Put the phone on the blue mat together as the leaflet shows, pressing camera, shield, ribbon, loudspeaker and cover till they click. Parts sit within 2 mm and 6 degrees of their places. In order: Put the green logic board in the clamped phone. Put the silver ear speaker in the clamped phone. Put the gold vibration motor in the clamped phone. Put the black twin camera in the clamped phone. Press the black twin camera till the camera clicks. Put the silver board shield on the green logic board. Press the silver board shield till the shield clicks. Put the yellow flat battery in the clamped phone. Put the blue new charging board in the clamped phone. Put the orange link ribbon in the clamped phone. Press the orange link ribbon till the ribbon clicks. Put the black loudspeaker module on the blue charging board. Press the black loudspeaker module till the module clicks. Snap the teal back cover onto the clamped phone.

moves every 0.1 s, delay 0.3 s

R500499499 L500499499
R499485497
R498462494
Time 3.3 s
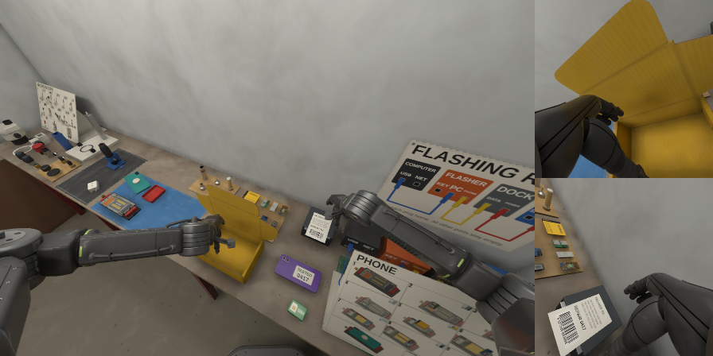C546 R555646347500600500498500600081t513490603i518589604m503590605r489590602l476588586e606598266 L460649329500600500502500400081t513510603i518411604m503410605r489410602l476412586e393582280

R496441491
R493431489500498500500e513472512
R487430490500492500500e514462518 L498506494500504500500
R479433491500484500500e513454523 L495516487500511500500
R472442493499476500500e508455525 L492526480500516500500
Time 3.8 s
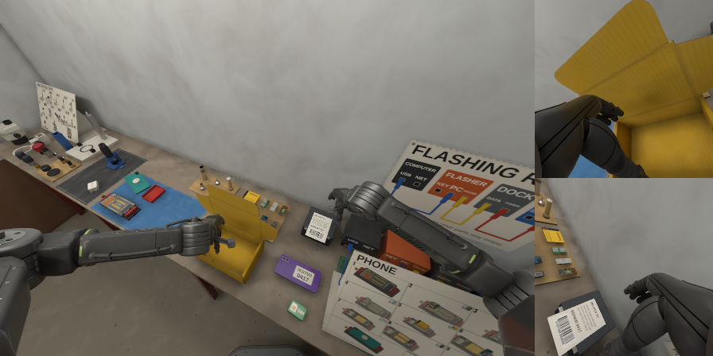C546 R554634345500600500498500600081t513490603i518589604m503590605r489590602l476588586e608595267 L460649329500600500502500400081t513510603i518411604m503410605r489410602l476412586e393582280

R467451495499470500500e503462524 L490530477500519500500
R464461497499467500500e496474523 L490532475500520500500
R463469499500465501500 L490533476500520500500
R463475501500465501500 L491535476500518500500
R463478501500464501500 L491536478500515500500
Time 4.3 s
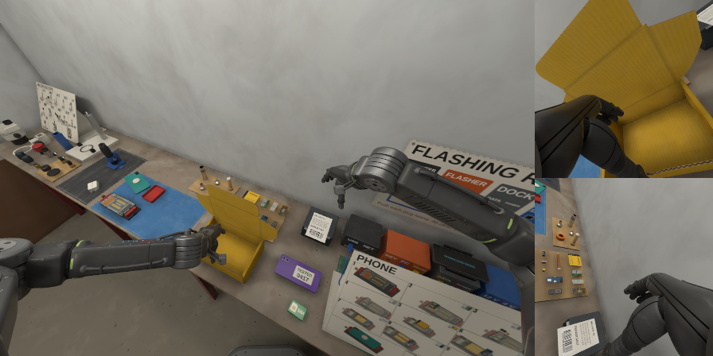C546 R545609343500600500470500596081t513490603i518589604m503590605r489590602l476588586e612578275 L458658323500600500484500401081t513510603i518411604m503410605r489410602l476412586e390582276

R463479501500464500500 L492537479500512499500
R463480501500465500500e477493527 L492537482500509499500
R464481501500465501500e476487528 L493533485500507499500
R464481501500465501500e475483528 L494528488500505500500
R464481501500465501500e474479528 L496519491
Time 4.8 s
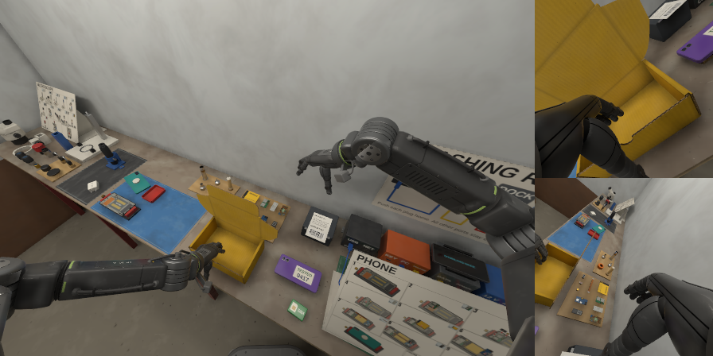C546 R528599343501600500424501565081t513490603i518589604m503590605r489590602l476588586e605574287 L454674313500600500460500408081t513510603i518411604m503410605r489410602l476412586e388587269

R465480501500466501500e470475529
R472484500500473501500e476478522
R483490500501484500500 L500500499
R494496499501493500500
hold
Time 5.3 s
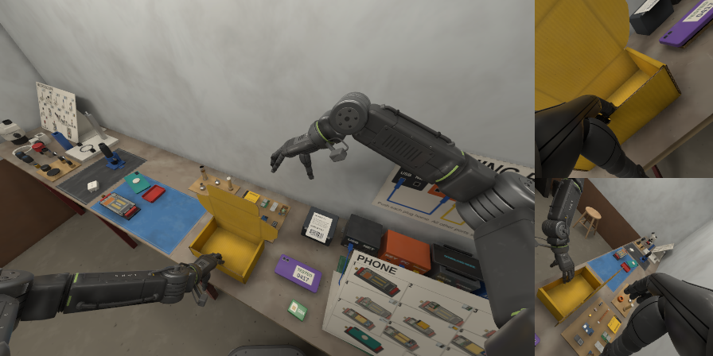C546 R513591344500600499402500521081t513490603i518589604m503590605r489590602l476588586e594565299 L453682310500600500456500410081t513510603i518410604m503410605r489410602l476412586e389590267

R501499498
hold
hold
Li500501500
hold
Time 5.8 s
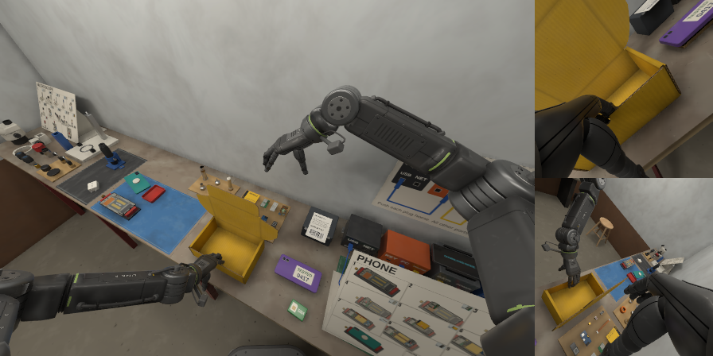C546 R511590344500600500401500515081t513490603i518589604m503590605r489590602l476588586e592563300 L453682310500600500456500410081t513510603i518410604m503410605r489410602l476412586e389590267

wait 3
L499499497
L498499495
L497500493
L497500493
L498500493500501500500
L498500493
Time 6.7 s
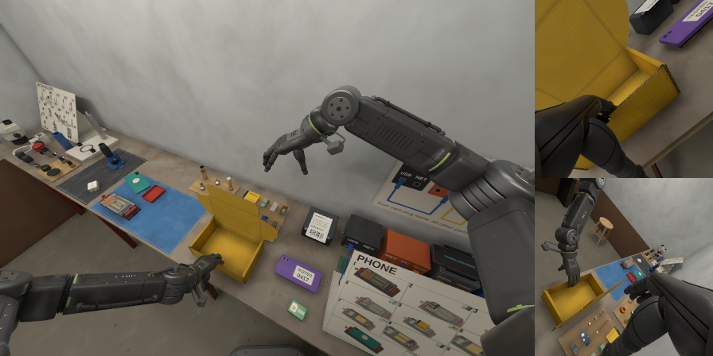C546 R511590344500600500401500515081t513490603i518589604m503590605r489590602l476588586e592563300 L452682309500600500456500410081t513510603i518411604m503410605r489410602l476412586e388590266

L497500493
L497500493
L497499492
L497499492
L497499493
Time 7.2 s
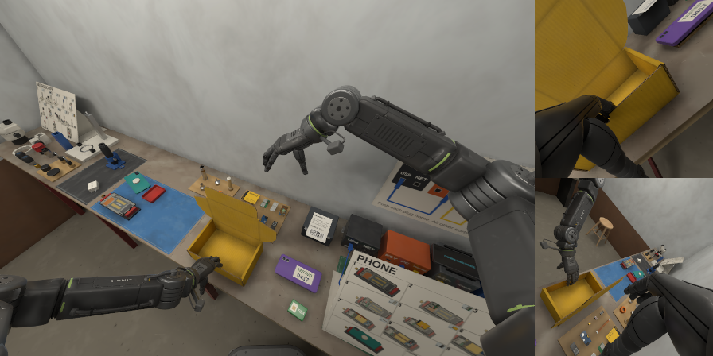C546 R511590344500600500401500515081t513490603i518589604m503590605r489590602l476588586e592563300 L451682306500600500456500410081t513510603i518411604m503410605r489410602l476412586e387590264

L497500493
L497500493
L497500493
L497500493
L498499493
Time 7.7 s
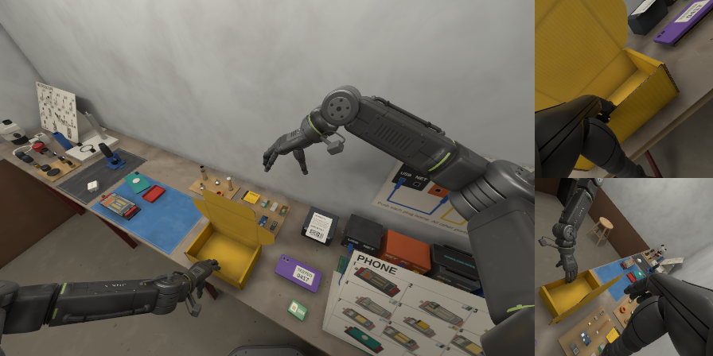C546 R511590344500600500401500515081t513490603i518589604m503590605r489590602l476588586e592563300 L450682304500600500456500410081t513510603i518411604m503410605r489410602l476412586e386589262

L498499493e498498499
L498499493e498498499
L497500493e498498499
L497500493i500502500e498498497
L497500493i500503501e498499497
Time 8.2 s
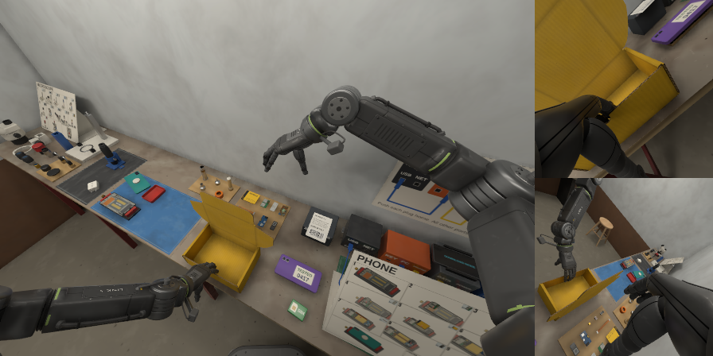C546 R511590344500600500401500515081t513490603i518589604m503590605r489590602l476588586e592563300 L449682301500600500456500410081t513510603i518411604m503410605r489410602l476412586e385589261

L497499493i500503501e498499497
Li500500501
Li500499500
Li500498500
L501500499
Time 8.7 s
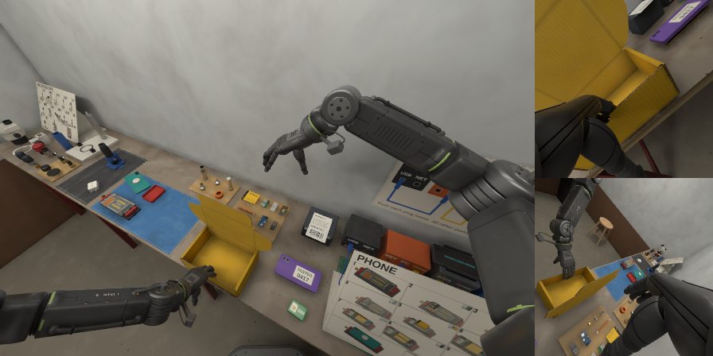C546 R511590344500600500401500515081t513490603i518589604m503590605r489590602l476588586e592563300 L447682299500600500456500410081t513510603i518414605m503410605r489410602l476412586e384588259

hold
hold
Li500499499
hold
L501500498
Li500497499
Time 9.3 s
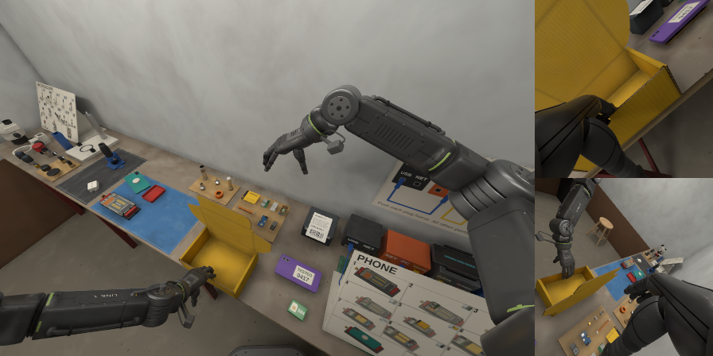C546 R511590344500600500401500515081t513490603i518589604m503590605r489590602l476588586e592563300 L447682298500600500456500410081t513510603i518412605m503410605r489410602l476412586e384588259

hold
L500499498i500496498
Li500499500
hold
hold
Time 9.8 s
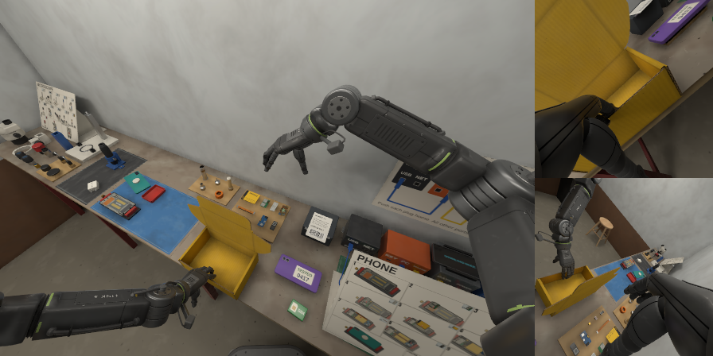C546 R511590344500600500401500515081t513490603i518589604m503590605r489590602l476588586e592563300 L447682298500600500456500410081t513510603i518411604m503410605r489410602l476412586e384588259

L501497500
L501491501
L502480503501500500500
L502467506
R501499498 L499452510501496500500
L494438514500492500500
L488428516500487500500e483460493
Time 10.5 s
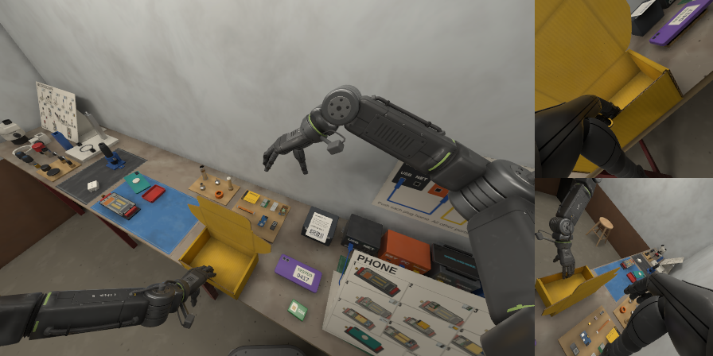C546 R511590344500600500401500515081t513490603i518589604m503590605r489590602l476588586e592563300 L448680298500600500456500410081t513510603i517411604m503410605r489410602l476412586e383587259

L483424518500484500500
L481423518500482500500
L480423519500481500500
L479424521499479500500
L479426525499477500500
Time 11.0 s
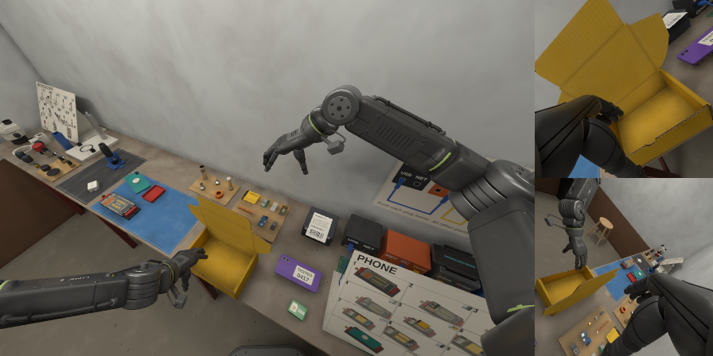C546 R511590344500600500401500515081t513490603i518589604m503590605r489590602l476588586e593563300 L444652305500600501470501405081t513510603i517411604m503410605r489410602l476412586e375570255

L480434535500473500500
L481443546500469501500
L483455554500466501500e512493541
L486465556500465500500e517489549
L489473550500469500500e519479548
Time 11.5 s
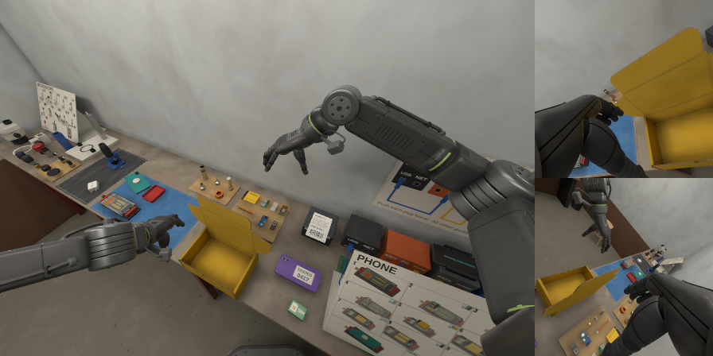C546 R511590344500600500401500515081t513490603i518589604m503590605r489590602l476588586e593563300 L436624315500600500498500400081t513510603i517411604m503410605r489410602l476412586e373561252

L493482533501479501500e514478534
Le509485519
hold
hold
hold
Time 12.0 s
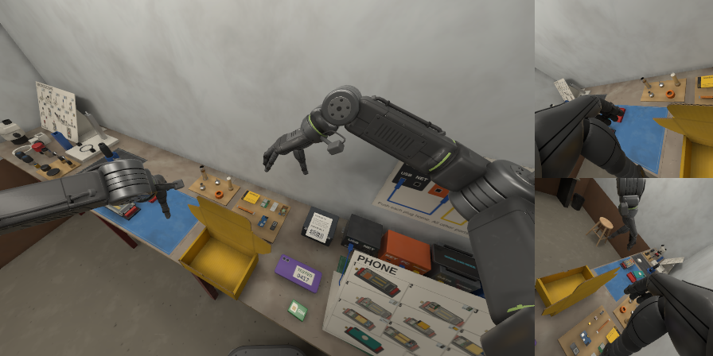C546 R511590344500600500401500515081t513490603i518589604m503590605r489590602l476588586e593563299 L430610335501600499541499409081t513510603i518411604m503410605r489410602l476412586e378555268

L500500500
Lm500502500
Li498500500m500517498r500511501l500503502
Li497500500m500540486r500539494l501520506
Li496500500m501547466r501551474l505547495
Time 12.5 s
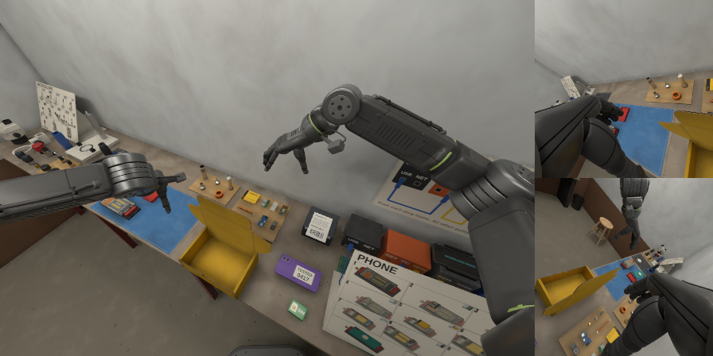C546 R511589344500600500401500515081t513490603i518589604m503590605r489590602l476588586e593563300 L429608337500600500544501410081t513510603i518411604m503410605r489410602l476412586e379553270

Lm502533462r502540458l506551471
Lm501513473r502518462l504532461
Lr500504479
Lm500500496r500500492l500499487
Ll500499496
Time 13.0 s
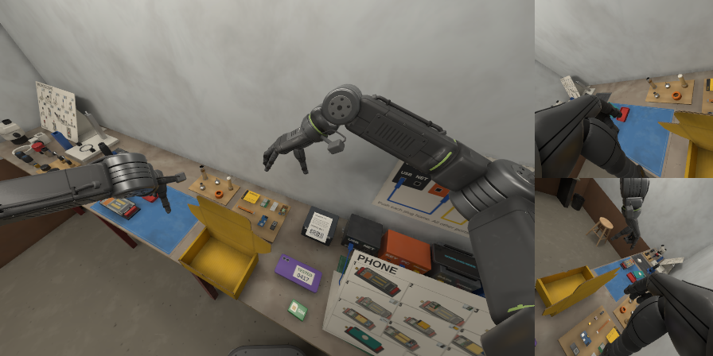C546 R511589344500600500401500515081t513490603i518589604m503590605r489590602l476588586e593563300 L429609337499600501544501410062t513510603i514411604m504461574r491463577l481459581e379553270

Ll500499498 B501503495
B503509483
B507517466
B510524451
B513530440
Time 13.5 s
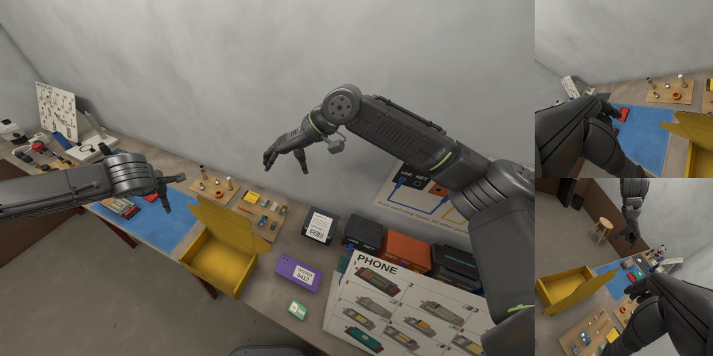C546 R511589344500600500401500515081t513490603i518589604m503590605r489590602l476588586e592563300 L429608337499600501544501410061t513511603i513412604m505463563r491466556l482467551e379553270

B515535432
B517537427
B517537425
B516535429
B514531437
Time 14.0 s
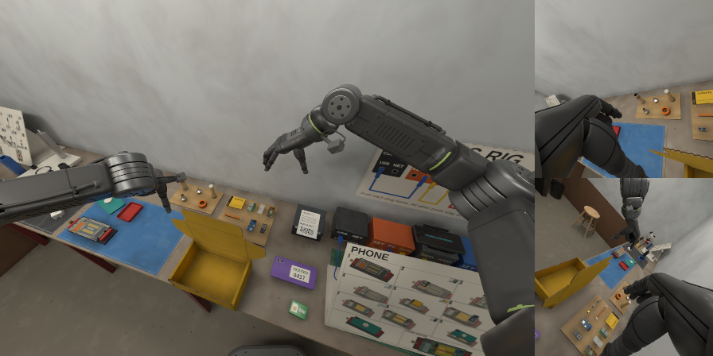C546 R511589344500600500401500515081t513490603i518589604m503590605r489590602l476588586e593563298 L429609337499600500544501410061t513511603i513412604m505463563r491466556l482467551e379553274

B511526448
B508519462
L502498498500500500500 B504511478
B502505489
B500508486
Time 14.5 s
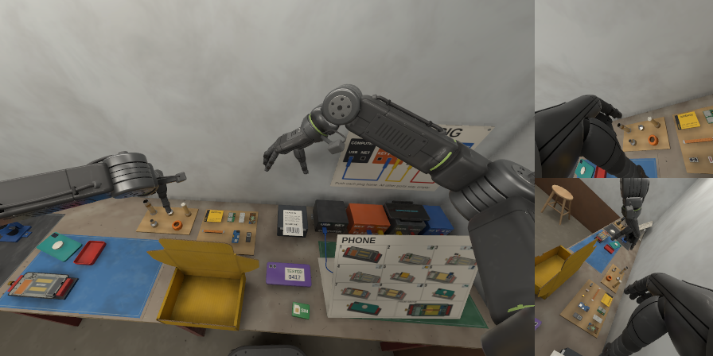C546 R512589344500600500401500515081t513490603i518589604m503590605r489590602l476588586e593563299 L429609337500600500544500410061t513511603i513412604m505463563r491466556l482467551e380553269

B499515473
L499500499 B498524456
B498532443
B498538433
B498541428
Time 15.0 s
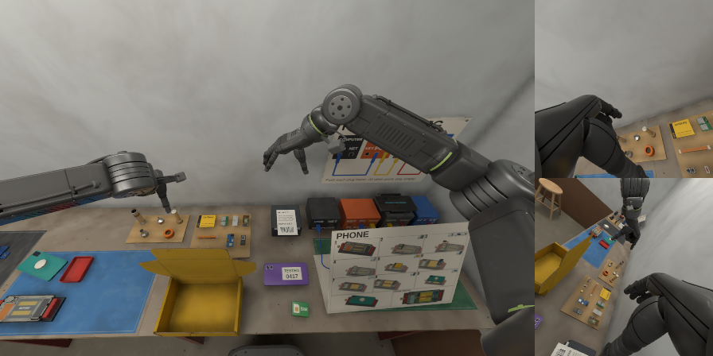C546 R511589344500600500401500515081t513490603i518589604m503590605r489590602l476588586e591563300 L429608337499600500544501410061t513511603i513412604m505463563r491466556l482467551e378553269

B498541426
B498540428
B499536434
B499531444
B499523457
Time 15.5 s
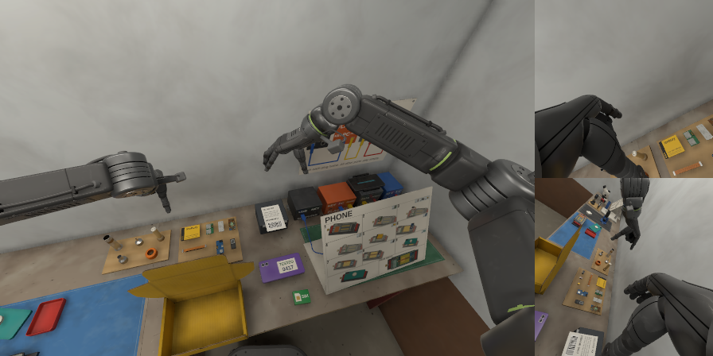C546 R511589344500600500401500515081t513490603i518589604m503590605r489590602l476588586e593563300 L429609337500600500544500410061t513511603i513412604m505463563r491466556l482467551e380553270

B499515473
B499506489
hold
hold
hold
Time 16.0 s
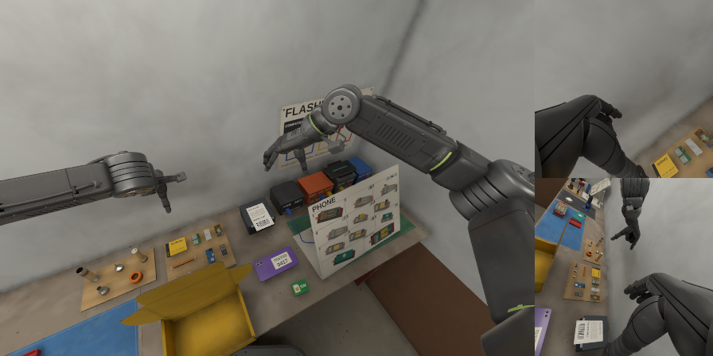C546 R512589344500600500401500515081t513490603i518589604m503590605r489590602l476588586e594563300 L430609337500600500544500410061t513511603i513412604m505463563r491466556l482467551e380553270

hold
hold
R500502499 L500502499
R501508498e499509501 L501508499e501509501
R502517498e499519501 L502517499e501518501
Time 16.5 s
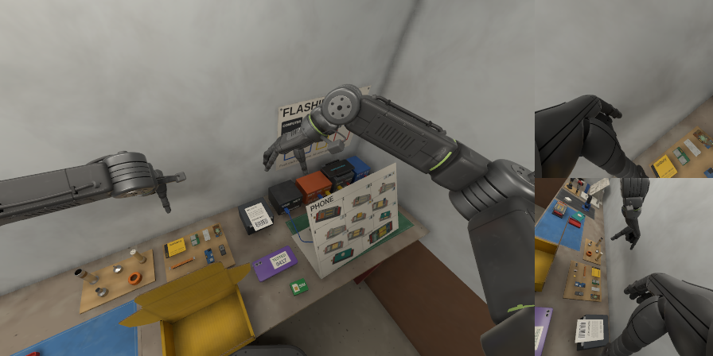C546 R511589344500600500401500515081t513490603i518589604m503590605r489590602l476588586e592563300 L429608337500600500544500410061t513511603i513412604m505463563r491466556l482467551e379553270

R501526499e499528501 L501526499e501528501
R500532499e499532500 L500532499e501531501
R500533499e499531500 L500533499e501530501
R500530499e499529500 L500530499e501528501
R501527499e499526500 L501526498e500527502
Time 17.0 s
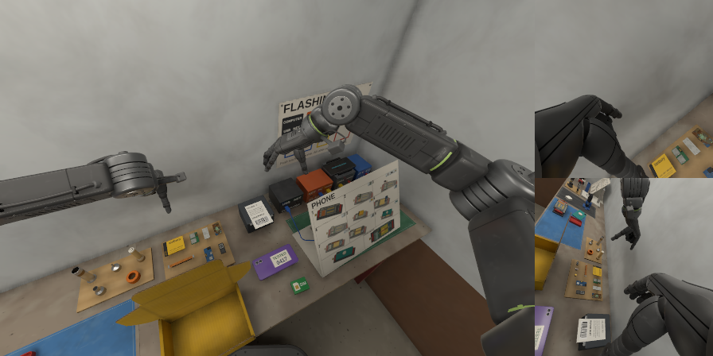C546 R511589344500600500401500515081t513490603i518589604m503590605r489590602l476588586e593563300 L429609337500600500544500410061t513511603i513412604m505463563r491466556l482467551e379553270

R501523498e499524501 L501522498e501524501
R501520498e499523501 L501519499e500523501
R501513499e499517501 L500512499e500517501
hold
R500501499
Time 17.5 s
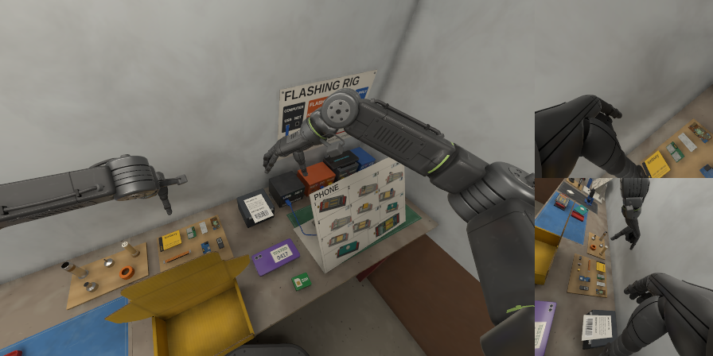C546 R511591344500600500401500515081t513490603i518589604m503590605r489590602l476588586e593565300 L429610337500600500544500410061t513511603i513412604m505463563r491466556l482467551e379555270

hold
L501500499
hold
hold
L500518510t500496501i500504501e505501510
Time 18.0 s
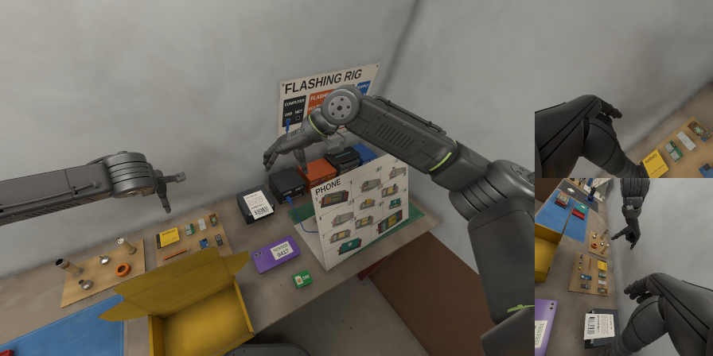C546 R511590344500600500401500515081t513490603i518589604m503590605r489590602l476588586e593563300 L429609337500600500544500410061t513511603i513412604m505463563r491466556l482467551e379553270

L499536521t500492501i499509499e511504519
R501499499 L498550527t500489497i500512493
L498553526t500488491i500510489
L498552519t500488487i500509488
L499551512t500490490i500510493
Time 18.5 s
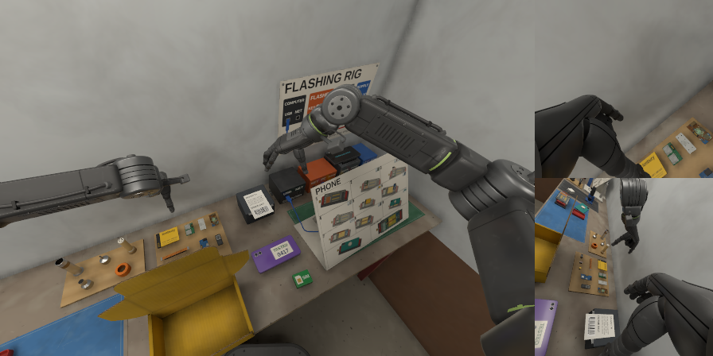C546 R511589344500600500401500515081t513490603i518589604m503590605r489590602l476588586e592563300 L429615341500600500544500410051t513505604i513420605m505463563r491466556l482467551e381553272

L499548506t500495498i500502500
L500545502t500490498i501509497m500500498r500500498l501500498
L500542500t500499498i501503498m501500500r501500500l501500500
L501539499t500500497i500500498
L501535499t500500499i500499500m500500501r500500501
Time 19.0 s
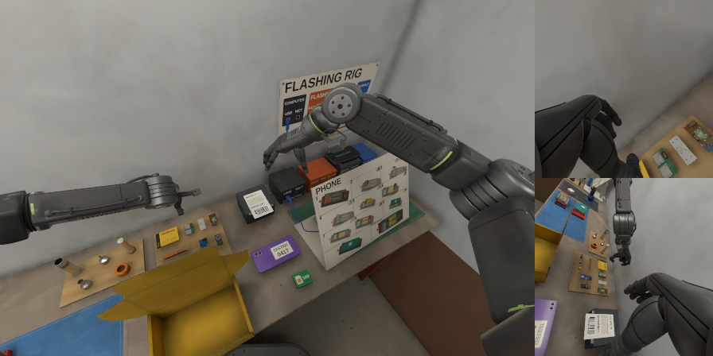C546 R511589344500600500401500515081t513490603i518589604m503590605r489590602l476588586e593563300 L428638348500600500544500410026t513487593i513434593m505463562r491466555l482467550e387563280

L501532499t501499500i500499501
L500528499t500498500
L501526499
L500523499
L501520499
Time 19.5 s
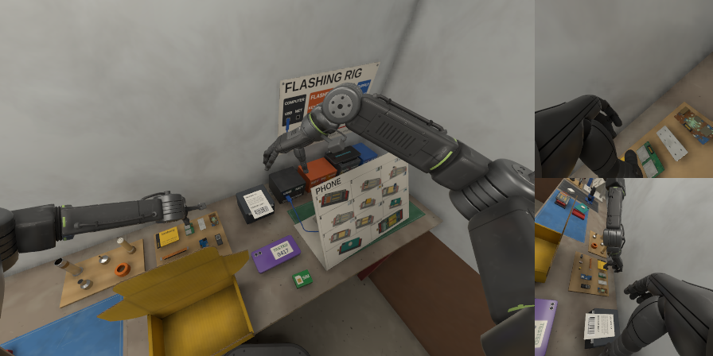C546 R511589344500600500401500515081t513490603i518589604m503590605r489590602l476588586e593563300 L428652348500600500544500410023t514485591i514436592m505463562r492466556l482467550e390569282

L500513498
hold
hold
hold
hold
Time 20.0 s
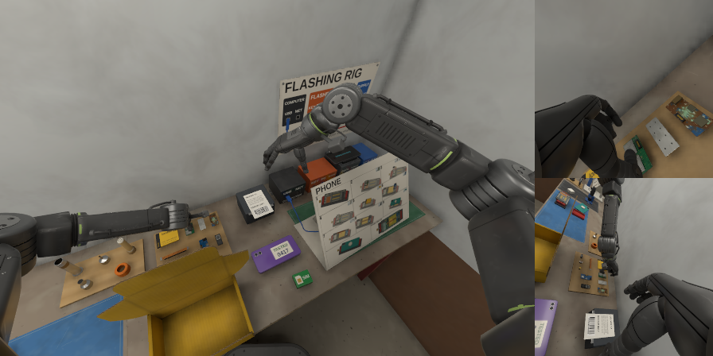C546 R511589344500600500401500515081t513490603i518589604m503590605r489590602l476588586e592563300 L428661348500600500544500410023t513485591i514436592m505463562r492466556l482467550e393575283

hold
hold
L501499500
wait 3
L500510499501500500500t500499500i500503500e506503504
L500519498503500501500t501493500i500505500
L500519498t501493500i500505500
Lt501498500i501505500
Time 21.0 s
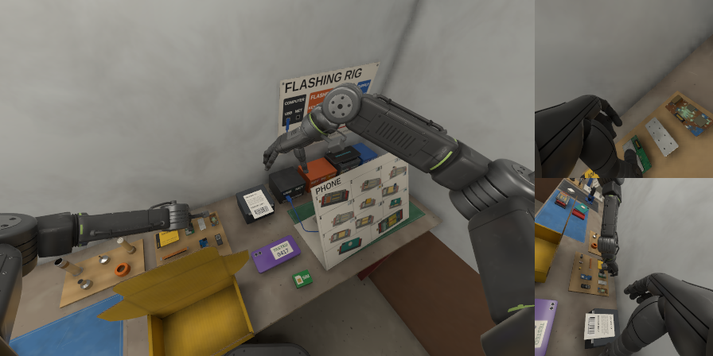C546 R511589344500600500401500515081t513490603i518589604m503590605r489590602l476588586e592563300 L428661348500600500544500410023t513485591i514436592m505463562r492466556l482467550e393575283

L500503499t500499500i500505500
Li500504500
Lt500498500i500502500
L500500499
L500503499t500496499i501506498m500500499r500500499l500500499
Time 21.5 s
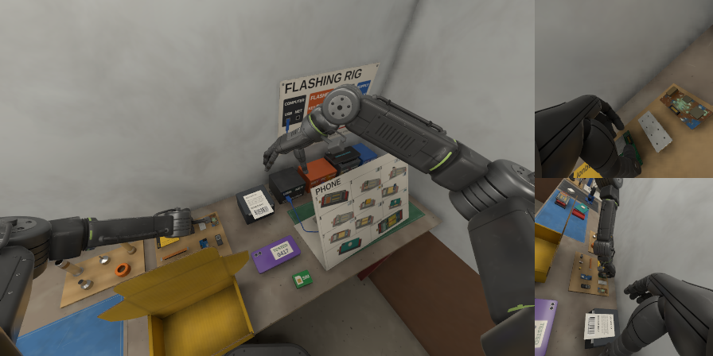C546 R511589344500600500401500515081t513490603i518589604m503590605r489590602l476588586e593563300 L428667348499600503544503410013t514479591i514444592m505463562r492466556l482467550e395578284

L500506499t500499500i500501500m500501500r500501500
Lt500497499i500503499r500500499
L500503499t501500500i499498500m500500501r500500501
Li500498500
hold
Lt500501500
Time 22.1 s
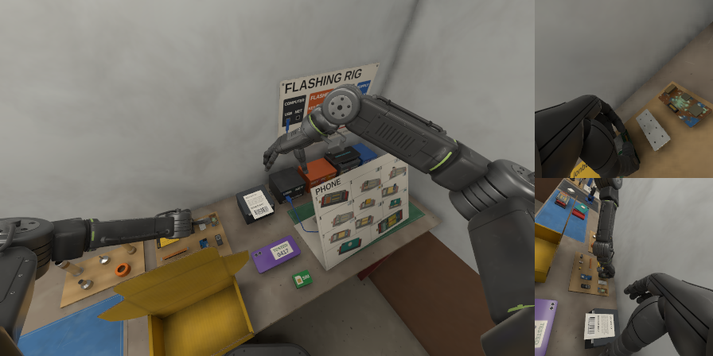C546 R511589344500600500401500515081t513490603i518589604m503590605r489590602l476588586e593563300 L428669348499600503544503410008t514476590i515447591m505464562r492466555l482467550e395579284

hold
Lt499495500i500505500
hold
Lt500496500i501505500
Li501505500
Lt500503500i500501500
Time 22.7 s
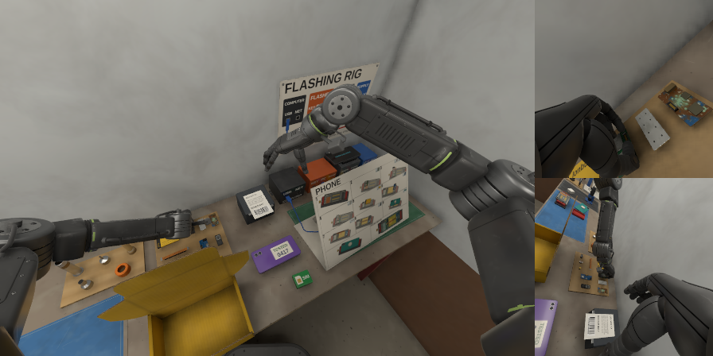C546 R511589344500600500401500515081t513490603i518589604m503590605r489590602l476588586e593563300 L428669348499600503544503410004t514473590i515448592m505464563r492466556l482467550e395579284

Lt500500499i500503498m500500499r500500498
Lt500498498i500503497m500500497l500500498
Lt501496498i501504498r500500497
Lm500500497l501500498
Lt501496499m500500497r500500498l501499498
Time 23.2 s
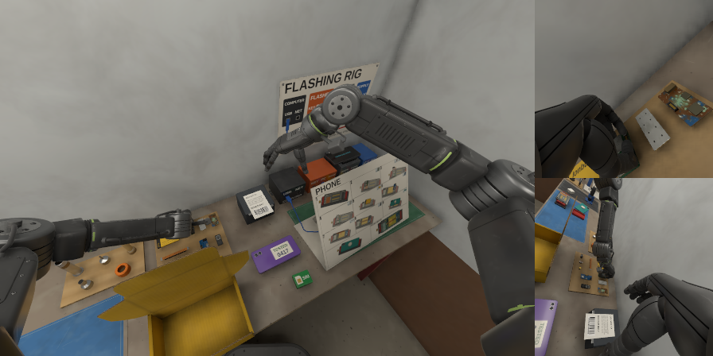C546 R511589344500600500401500515081t513490603i518589604m503590605r489590602l476588586e593563300 L428669348499600503544503410004t514474590i515451591m505464561r492466555l482467549e395579284

Lr500500498
Lm500500497r500500498l500500498
hold
Li500504498m500500498r500500498l500500498
hold
hold
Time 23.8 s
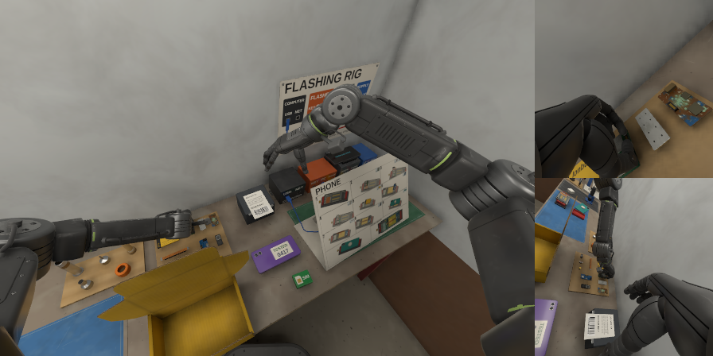C546 R511589344500600500401500515081t513490603i518589604m503590605r489590602l476588586e593563300 L428669348499600503544503410003t515473590i516451591m505463557r492466551l482466546e395579284

L501494499m500499499r500499499l500499499
L500487499
L498474497
L495465493500501500500
L484460482500503500500t500495498r500499499
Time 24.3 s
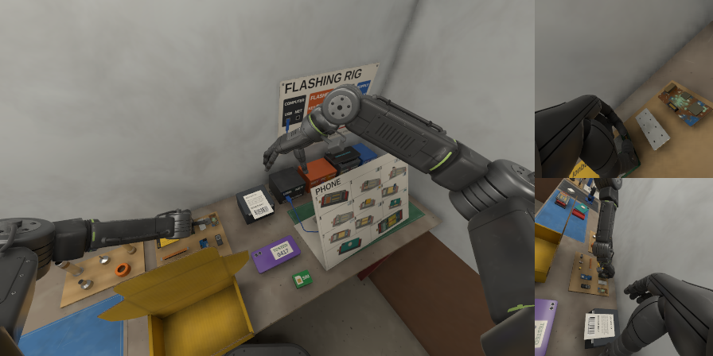C546 R511589344500600500401500515081t513490603i518589604m503590605r489590602l476588586e593563300 L428668348499600503544503410004t515474590i515451591m505463555r492466549l482466544e395579283

L473462470499505500500e465471467
L463467460499507500500e461471455
L459472454499508499500e462472446
L458475452499509499500
L457477451499509499500
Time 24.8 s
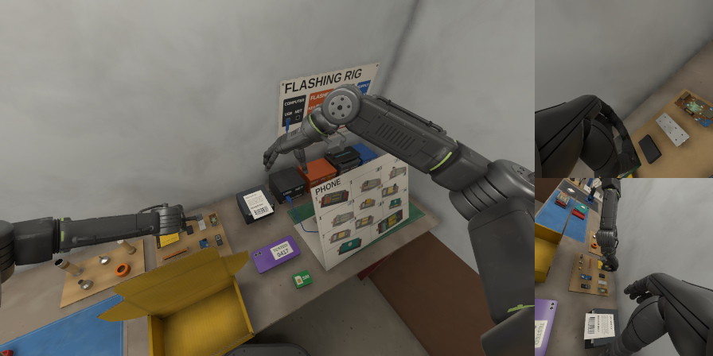C546 R511589344500600500401500515081t513490603i518589604m503590605r489590602l476588586e592563300 L423656343499600503541503409004t515473590i515451591m505462554r492465548l482465543e386572277

L457477452499509500500
L457477452499508500500
L457477452499508500500
L457477452499508500500
L457477451499509500500
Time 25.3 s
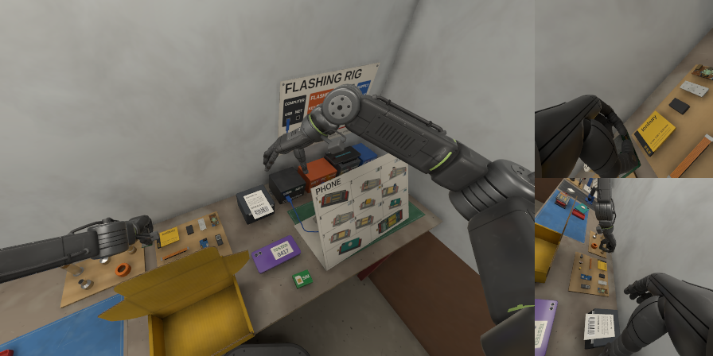C546 R511589344500600500401500515081t513490603i518589604m503590605r489590602l476588586e593563300 L406645325500600502530502405004t514473590i515451591m505462554r492465548l482465543e373561252

L457477451499509500500
L458477452500508499500
L458477453500508499500
L461479456500507500500e514459468
L465481460499507500500e512451488
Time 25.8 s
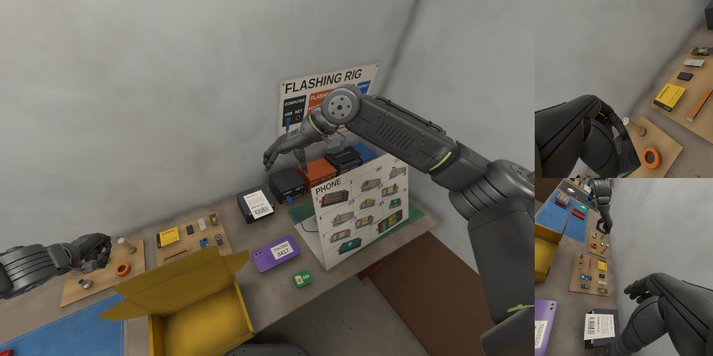C546 R511589344500600500401500515081t513490603i518589604m503590605r489590602l476588586e593563300 L388636305500600501518501402004t514473590i515451591m505462554r492465548l482465543e371552221

L466483464499505501500e512457493
L468487465e512479482
L469491465500502501500
L471496460500501500500
L469502454501499499500
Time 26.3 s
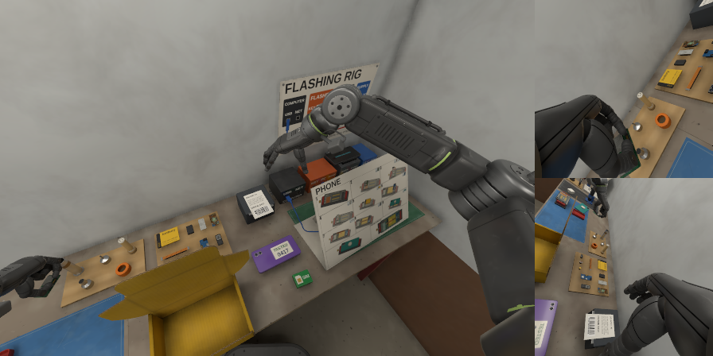C546 R511589344500600500401500515081t513490603i518589604m503590605r489590602l476588586e593563300 L370627285500600500507500400004t514473590i515452591m505462554r492465548l482465543e378533207

L467509448501495499500
L467515446500493499500
L467519445500491499500
L467520445500490500500
L467521445500490500500
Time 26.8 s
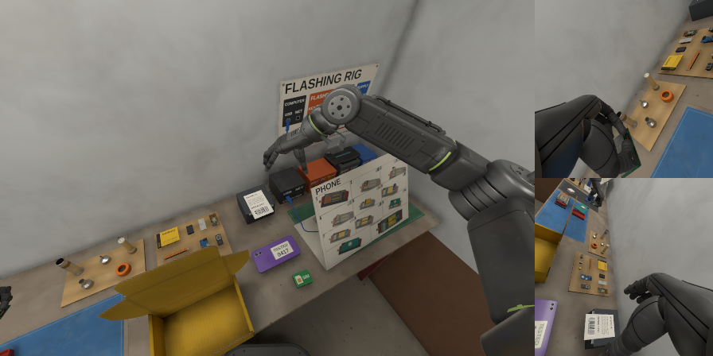C546 R511589344500600500401500515081t513490603i518589604m503590605r489590602l476588586e593563301 L358627270500600501509501400003t514473590i515452591m505462554r492465548l482465543e384541191

L467521444499490500500
L467521444499490500500
L467520444499489500500
L467520445500489500500
L467520445500489500500
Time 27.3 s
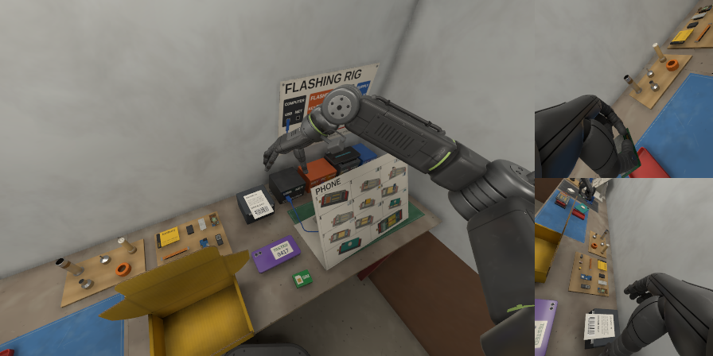C546 R511590345500600500401500515081t513490603i518589604m503590605r489590602l476588586e593563301 L344635247501600501522501402004t514473590i515451591m505462554r492465548l482465543e392554180

L467520445500490500500
L466520445499490500500e497526511
L467524447499490500500e491527519
L469530450499490501500
L475535461499492501500
